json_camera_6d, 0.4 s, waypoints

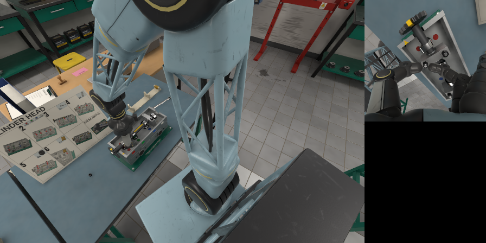R -247 81 733, 0 61 79, -31 -75 58, 12, tips 0 -19 158, 30 125 157, 0 17 160, -30 124 157. Base. Camera 780, 0 -61 -79
{"arm": {"position": [-0.247, 0.081, 0.733], "rotation": [-0.951, 0.243, -0.192, -0.309, -0.754, 0.580], "gripper": 0.012, "thumb": [0.000, -0.019, 0.158], "index": [0.030, 0.125, 0.157], "middle": [0.000, 0.017, 0.160], "ring": [-0.030, 0.124, 0.157]}, "base": [0.000, 0.000, 0.000]}

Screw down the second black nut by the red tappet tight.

{"arm": {"position": [-0.246, 0.080, 0.734], "rotation": [-0.962, 0.214, -0.169, -0.273, -0.762, 0.587], "gripper": 0.000, "thumb": [0.000, -0.018, 0.158], "index": [0.030, 0.125, 0.157], "middle": [0.000, 0.009, 0.160], "ring": [-0.030, 0.124, 0.157]}, "base": [0.000, 0.000, 0.000]}
